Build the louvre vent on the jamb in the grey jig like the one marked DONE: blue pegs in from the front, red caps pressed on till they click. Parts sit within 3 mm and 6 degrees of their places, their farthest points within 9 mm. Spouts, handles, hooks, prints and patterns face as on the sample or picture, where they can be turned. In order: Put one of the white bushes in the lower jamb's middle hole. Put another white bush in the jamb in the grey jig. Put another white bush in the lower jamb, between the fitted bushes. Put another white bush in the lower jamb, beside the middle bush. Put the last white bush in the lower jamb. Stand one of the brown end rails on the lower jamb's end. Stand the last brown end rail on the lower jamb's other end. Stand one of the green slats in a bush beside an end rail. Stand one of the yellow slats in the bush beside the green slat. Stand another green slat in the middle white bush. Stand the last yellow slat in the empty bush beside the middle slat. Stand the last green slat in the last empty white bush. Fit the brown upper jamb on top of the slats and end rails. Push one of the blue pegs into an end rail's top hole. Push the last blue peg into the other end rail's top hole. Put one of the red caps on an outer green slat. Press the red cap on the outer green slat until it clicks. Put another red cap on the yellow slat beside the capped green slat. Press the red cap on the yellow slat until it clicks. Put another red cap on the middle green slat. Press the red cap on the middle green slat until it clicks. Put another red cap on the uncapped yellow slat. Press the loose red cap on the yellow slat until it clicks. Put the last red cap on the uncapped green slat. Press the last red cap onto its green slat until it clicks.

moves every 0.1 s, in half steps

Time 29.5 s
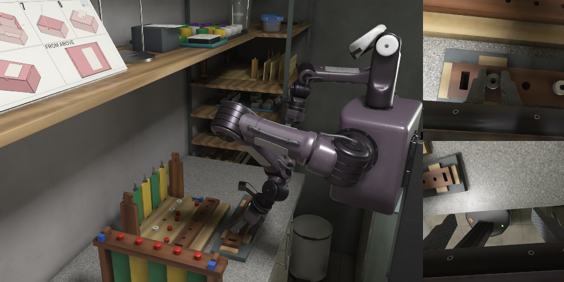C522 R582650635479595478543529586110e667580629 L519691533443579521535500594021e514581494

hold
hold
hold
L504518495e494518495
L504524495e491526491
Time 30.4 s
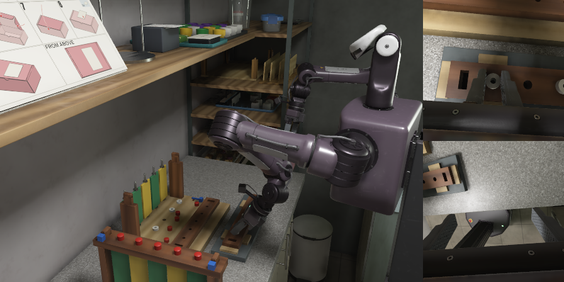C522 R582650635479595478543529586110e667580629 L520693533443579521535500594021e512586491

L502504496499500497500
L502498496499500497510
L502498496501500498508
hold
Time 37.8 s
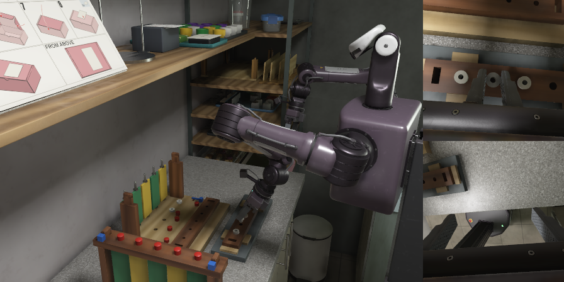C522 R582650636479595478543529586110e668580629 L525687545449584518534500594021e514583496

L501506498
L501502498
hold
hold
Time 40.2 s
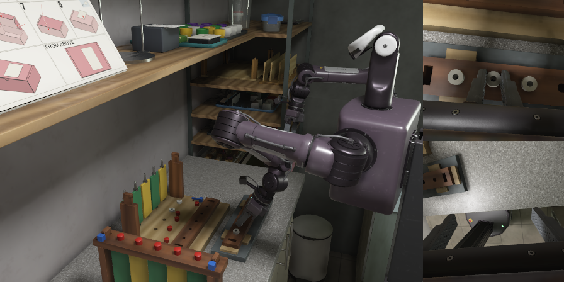C522 R582650636480595478543529585110e668581629 L524693545449584518534500594021e514588498

hold
hold
hold
hold
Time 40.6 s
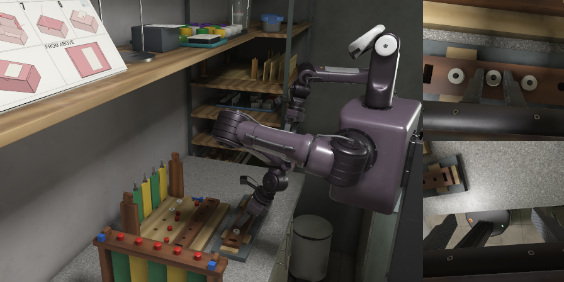C522 R582650635479595478543529586110e668581629 L525693545449584518533500594028e515588498

hold
hold
hold
L502496496498500495500
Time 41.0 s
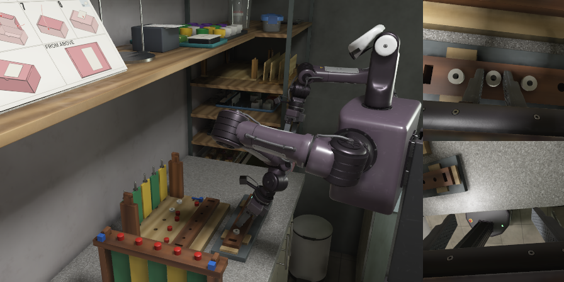C522 R582650635480595478543529586110e668580629 L525693545449584518533500594028e514588498

L504492495495500488500
L505486494492500480500
L507484495491500473500
L504488495491500469500
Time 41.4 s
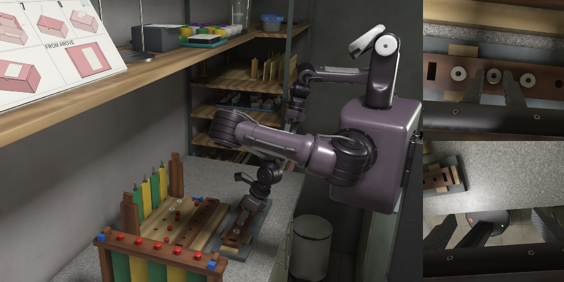C522 R582650635479595478543529586110e668581629 L526691545462591513533501594028e512585490

L499490497489500468500e489492459
L498494499492500476500e494492475
L496498500496500485500
hold
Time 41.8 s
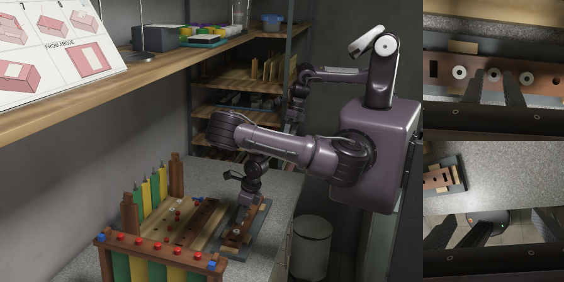C522 R582650635480595478543529586110e668581629 L525689545479598507533500594028e510584484

hold
L502500496500500500500
L502500496500500500480
hold
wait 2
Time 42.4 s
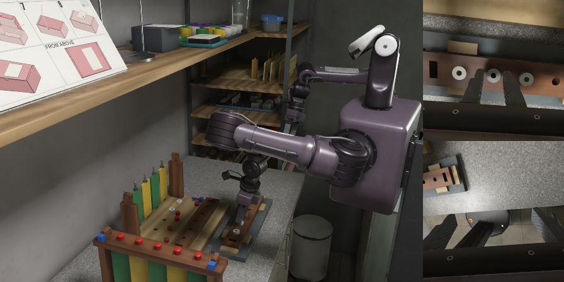C522 R582650635479595478543529586110e668581629 L525690545480598507534500594027e510584483

hold
hold
hold
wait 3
L499506497
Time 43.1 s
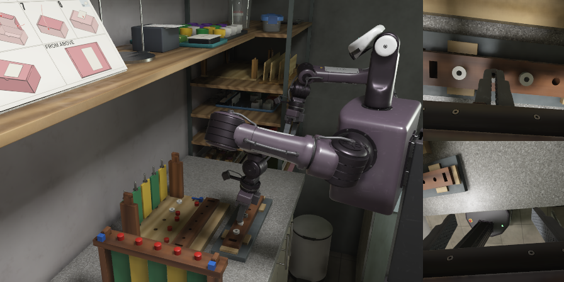C522 R582650635480595478543529586110e668581629 L525690545480598507534500594006e510584483

L499514497
L502518496
L502526496
L500532496
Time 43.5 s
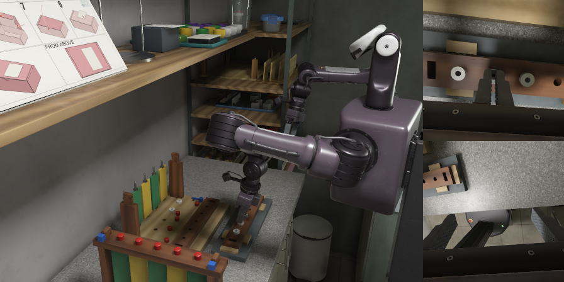C522 R582650635479595479543529586110e668581629 L526691545480598508534500594006e510585484

L496532498
L492518498
L492508498
L492498498
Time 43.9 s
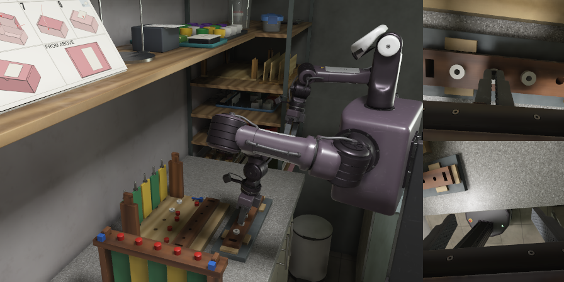C522 R582650635480595478543529586110e667580629 L526692545481598507534500594006e510586484

L492488498499500502523
L499488497
L504492495
L504496495502500501500
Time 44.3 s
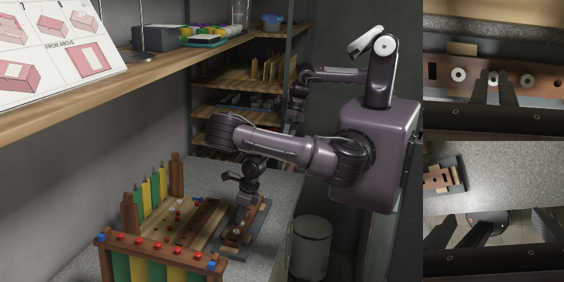C522 R582650636480595478543529585110e668581629 L525691545480598506534501594021e510585484

hold
hold
hold
hold
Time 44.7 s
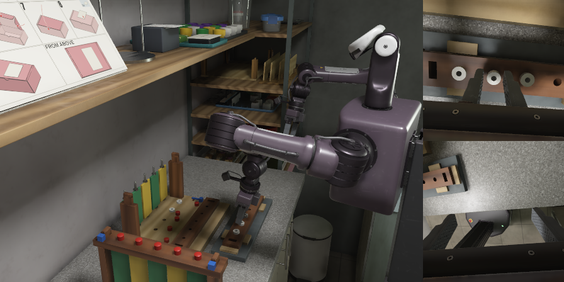C522 R582650635479595478543529586110e668581629 L525690545480598507534500594029e510585484

hold
hold
L496496498
L491494500500500500480
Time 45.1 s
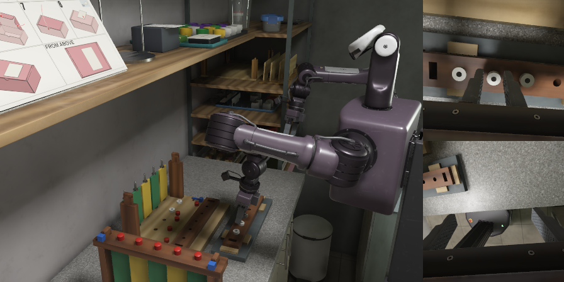C522 R582650635479595478543529586110e668581629 L524690545480598507534500594029e510584483

hold
hold
hold
hold
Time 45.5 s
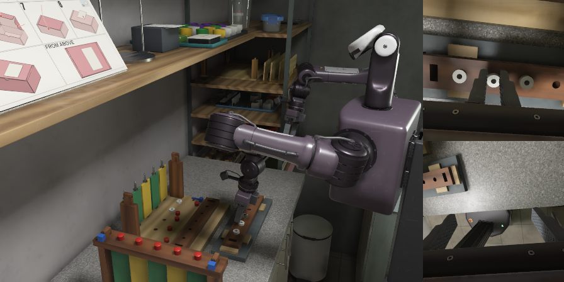C522 R582650635480595478543529586110e668581629 L524690545480598507534500594010e510584483

hold
hold
hold
L501506498
L501514498
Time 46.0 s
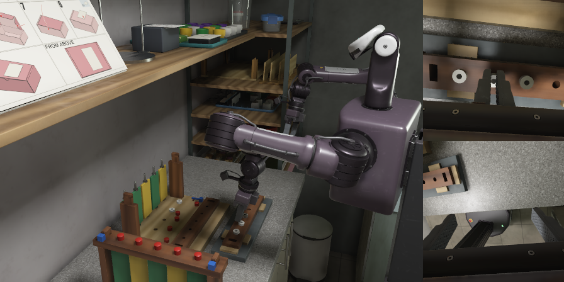C522 R582650635479595478543529586110e668581629 L524690545480598507534500594007e510585483

L500520496
L500520496
L502526496
L503530495
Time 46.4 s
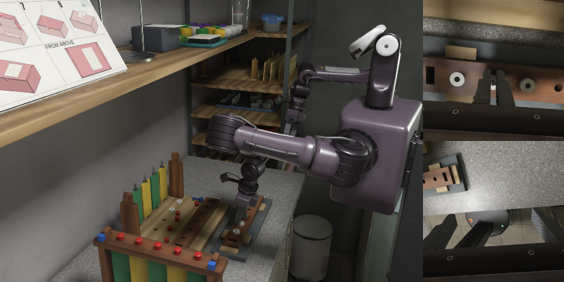C522 R582650635479595479543529586110e668581629 L523692546479598507534500594007e510586484

L503520495
L503508495
L503496495
L503486495500500500521
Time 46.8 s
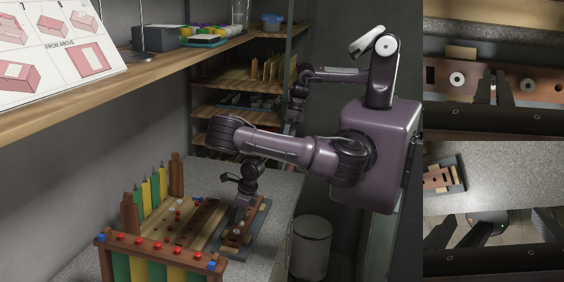C522 R582650636480595478543529585110e667581629 L523692546480598507534500594007e510586484

L503486495
L504492495
Le502494505
hold
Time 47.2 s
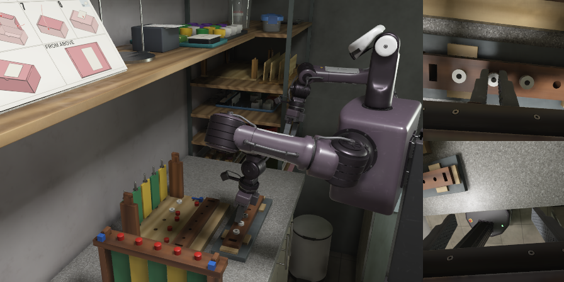C522 R582650635479595479543529586110e668581629 L524690545480598507534500594021e510584484

hold
hold
hold
hold
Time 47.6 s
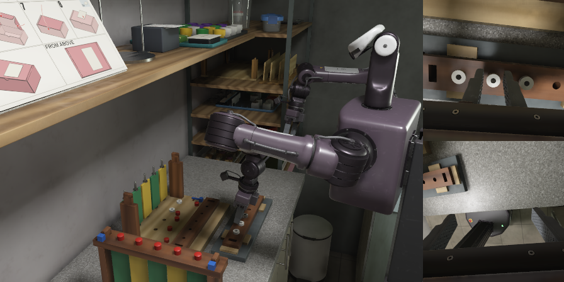C522 R582650635480595478543529586110e668581629 L524690545480598507534500594028e510584484

L500482496
L496468500501500503500
L478468509504500506500
L457474519505500509500
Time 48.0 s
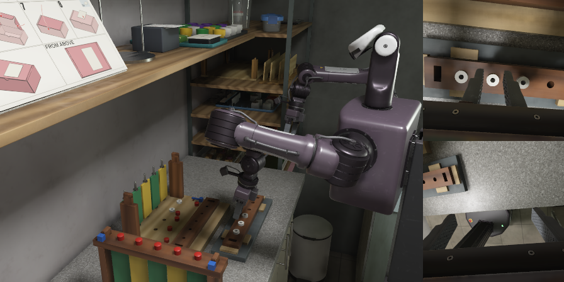C522 R582650635479595478543529586110e668581629 L522685546478597508534500594028e510581482

L431488531505500513500
L412502539504502515500e505500518
L404510542505502516500e504506520
L403508544507500517500e503514521
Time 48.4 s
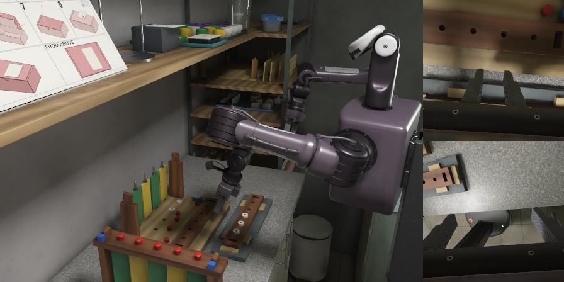C522 R582650635480595478543529586110e668581629 L506685554469594511534501594028e511581485

L405508543507500517500e504516524
L405510543507502517500e506518529
L405508545507502517500
L405508545507500517500e504540529
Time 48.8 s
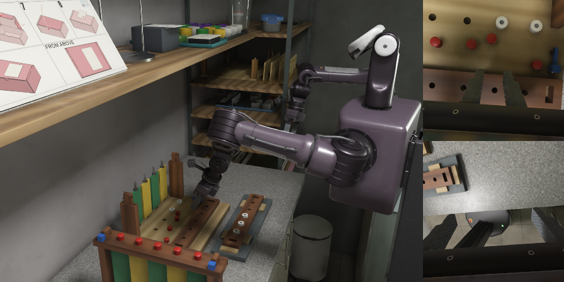C522 R582650635479595479543529586110e668581629 L482687565456589516535501594028e512585491

L408508542506500514500e504548524
L414508538505502512500
L436506526505502509500
L462504515504500506500
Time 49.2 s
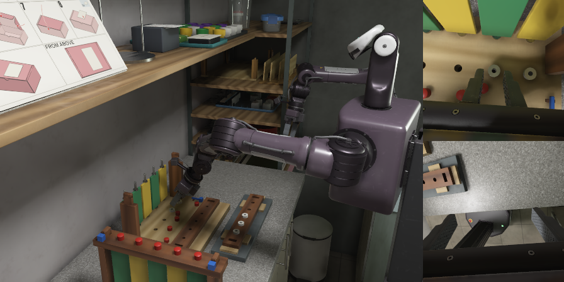C522 R582650635480595478543529586110e668581629 L465689573449584519535501594028e513593496

L484500505
hold
L501498498
hold
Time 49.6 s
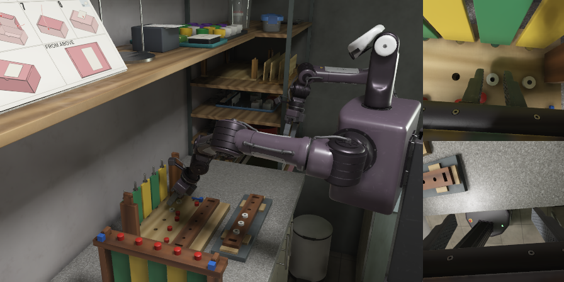C522 R582650635479595478543529586110e668581629 L461689575448583519535500594028e514594497

hold
L499506497
L499516497
L499524497
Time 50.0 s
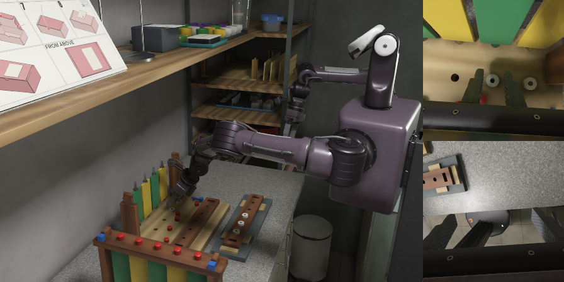C522 R582650635480595478543529586110e668581629 L461691575448583519535500594028e514595498

L499530497
L499526497e502530505
L501518498e503530504
L500508496
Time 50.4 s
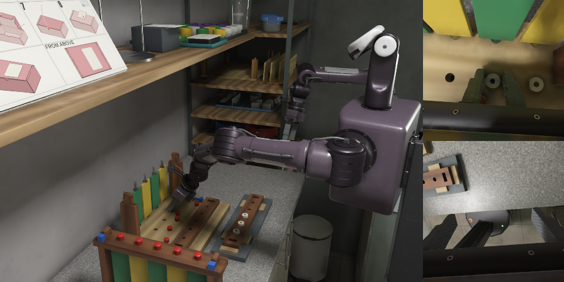C522 R582650635480595478543529586110e668581629 L460696575448583519535500594028e514601499

hold
hold
L502498496500500500472
hold
hold
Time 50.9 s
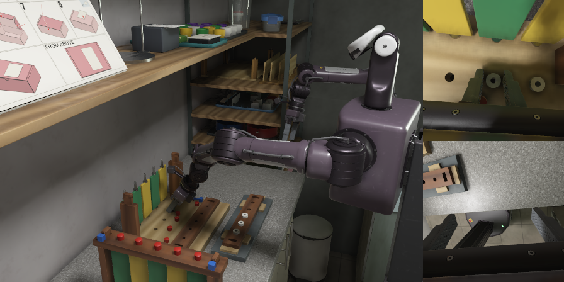C522 R582650635479595478543529586110e668581629 L460697575448583519535500594028e514601498

hold
hold
hold
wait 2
L501480498500502500500
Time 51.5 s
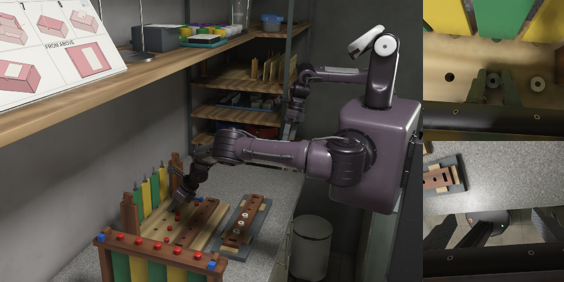C522 R582650635480595478543529586110e668581629 L460697575448583519535500594021e514601498

L504462497
L522454495500504500500
L544456493500506500500
L573468491500508500500
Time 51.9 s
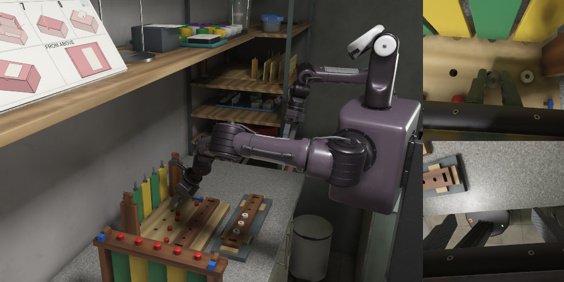C522 R582650635480595478543529586110e668581629 L465688575448583521538500592021e512595495

L598484490500510500500
L610492489500510500500
L612494490500510500500e503486499
L609494491500512500500e505488509
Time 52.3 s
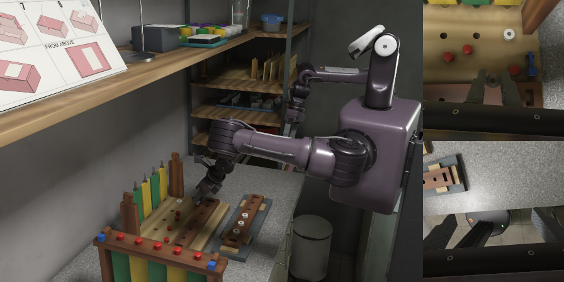C522 R582650635479595478543529586110e668581629 L488686574450583526545500589021e511590491

L609494491498512499500e506496514
L610494489499510497500e509496522
L610492489500510500500
L611492492500510500500
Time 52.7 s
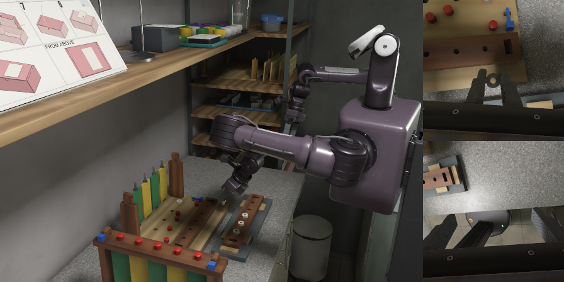C522 R582650635480595478543529586110e668581629 L513684572452583530553500585021e513589496

L609496491500510500500
L591500491500508500500
L569508491
L540516495500502500500
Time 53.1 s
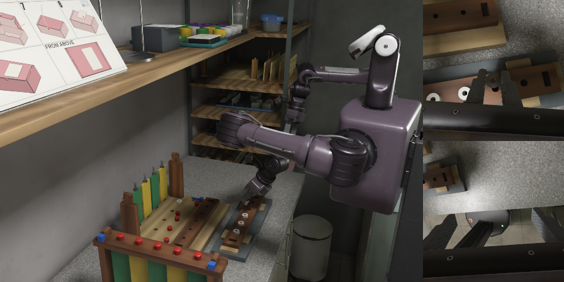C522 R582650635479595478543529586110e668581629 L533685571454583532558500582021e517591504

L515520496
L502514496
L500508496501500498500
hold
